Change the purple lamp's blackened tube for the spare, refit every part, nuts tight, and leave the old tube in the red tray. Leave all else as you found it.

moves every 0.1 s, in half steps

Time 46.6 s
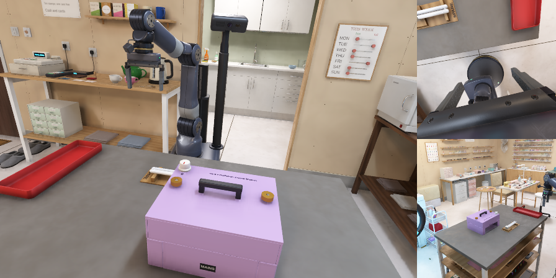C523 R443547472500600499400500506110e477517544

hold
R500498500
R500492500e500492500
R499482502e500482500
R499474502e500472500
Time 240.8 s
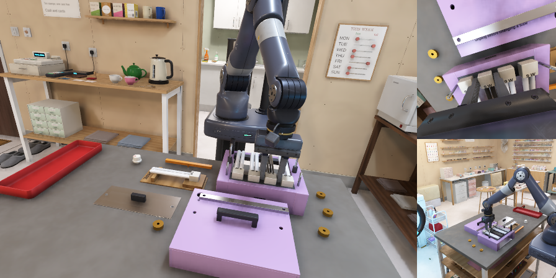C523 R548585386500600500402500518034e538468446

hold
hold
R498498504500500500480
hold
hold
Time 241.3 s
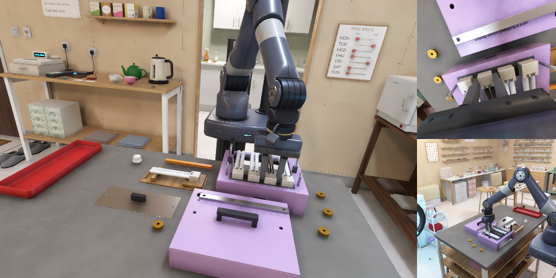C523 R548585386500600500402500518030e538468446

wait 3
R499496502
R499492502
R499488502
R499482502
hold
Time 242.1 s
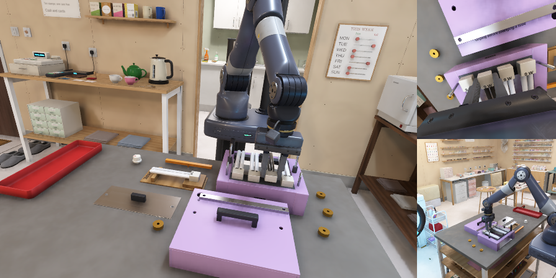C523 R548583386500600500402500518030e538468447

R499496502
hold
hold
R498476504
R496452503
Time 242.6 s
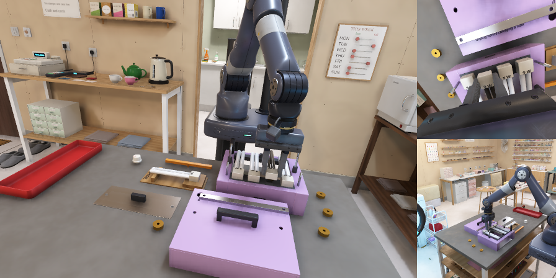C523 R548580386500600500402500518030e538467448

R487430504498506499500
R473422509500514500500
R444430517500530500500
R416448525500546500500
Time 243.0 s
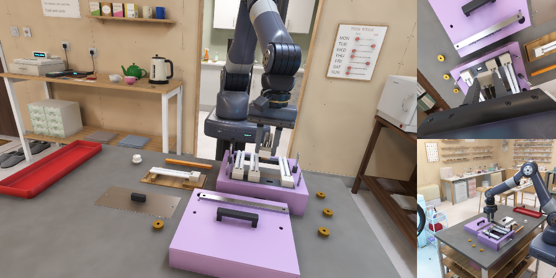C523 R542566388500600500404500529030e534460457

R400466530499556502500
R394480532499558502500
R393490533499558502500
R392494533499560502500
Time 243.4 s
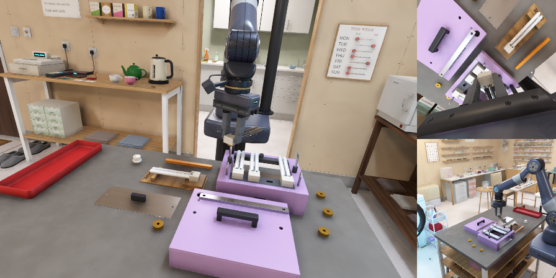C523 R517561395499600499429500571030e525456464

R392500531499560502500
R392502531499560502500
R392506533498560504500
R393508533500558504500
